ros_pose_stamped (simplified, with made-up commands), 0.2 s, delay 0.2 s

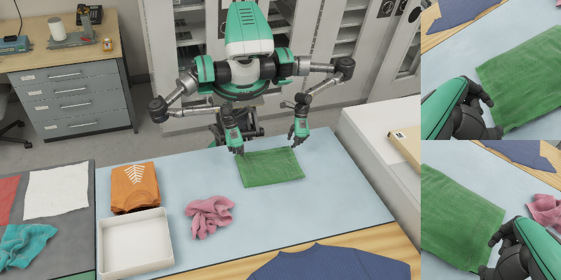R 434 -90 876, -15 20 -97, 99 1 -15, 20, tips 15 22 124, 15 72 125, 7 43 74, -10 40 66, -22 39 60. L 426 165 875, -14 -20 -97, -99 -2 15, 20, tips 15 -23 124, 15 -71 125, 6 -43 74, -10 -40 66, -21 -39 60. Base. Camera 1510 -416 2077, -69 12 -71, 17 98 -1
right_pose: {position: {x: 0.4340, y: -0.0904, z: 0.8761}, orientation: {x: -0.703, y: -0.700, z: -0.017, w: 0.125}}
right_gripper: {position: 0.0200}
right_thumb: {thumb_x: 0.0149, thumb_y: 0.0224, thumb_z: 0.1243}
right_index: {index_x: 0.0153, index_y: 0.0716, index_z: 0.1254}
right_middle: {middle_x: 0.0065, middle_y: 0.0432, middle_z: 0.0738}
right_ring: {ring_x: -0.0096, ring_y: 0.0402, ring_z: 0.0662}
right_little: {little_x: -0.0215, little_y: 0.0386, little_z: 0.0599}
left_pose: {position: {x: 0.4265, y: 0.1647, z: 0.8747}, orientation: {x: 0.714, y: -0.689, z: 0.019, w: 0.124}}
left_gripper: {position: 0.0196}
left_thumb: {thumb_x: 0.0146, thumb_y: -0.0225, thumb_z: 0.1245}
left_index: {index_x: 0.0153, index_y: -0.0711, index_z: 0.1253}
left_middle: {middle_x: 0.0063, middle_y: -0.0432, middle_z: 0.0742}
left_ring: {ring_x: -0.0100, ring_y: -0.0403, ring_z: 0.0662}
left_little: {little_x: -0.0214, little_y: -0.0391, little_z: 0.0598}
base: {forward: 0.0000, left: 0.0000, turn_left: 0.000}

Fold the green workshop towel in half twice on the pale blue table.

right_pose: {position: {x: 0.4354, y: -0.0894, z: 0.8789}, orientation: {x: -0.703, y: -0.700, z: -0.018, w: 0.125}}
right_gripper: {position: 0.0197}
right_thumb: {thumb_x: 0.0151, thumb_y: 0.0228, thumb_z: 0.1243}
right_index: {index_x: 0.0153, index_y: 0.0718, index_z: 0.1254}
right_middle: {middle_x: 0.0065, middle_y: 0.0431, middle_z: 0.0738}
right_ring: {ring_x: -0.0096, ring_y: 0.0402, ring_z: 0.0658}
right_little: {little_x: -0.0214, little_y: 0.0386, little_z: 0.0600}
left_pose: {position: {x: 0.4261, y: 0.1648, z: 0.8770}, orientation: {x: 0.714, y: -0.689, z: 0.020, w: 0.124}}
left_gripper: {position: 0.0199}
left_thumb: {thumb_x: 0.0148, thumb_y: -0.0226, thumb_z: 0.1245}
left_index: {index_x: 0.0152, index_y: -0.0705, index_z: 0.1253}
left_middle: {middle_x: 0.0063, middle_y: -0.0432, middle_z: 0.0734}
left_ring: {ring_x: -0.0100, ring_y: -0.0404, ring_z: 0.0658}
left_little: {little_x: -0.0207, little_y: -0.0393, little_z: 0.0592}
base: {forward: 0.0001, left: 0.0001, turn_left: 0.000}
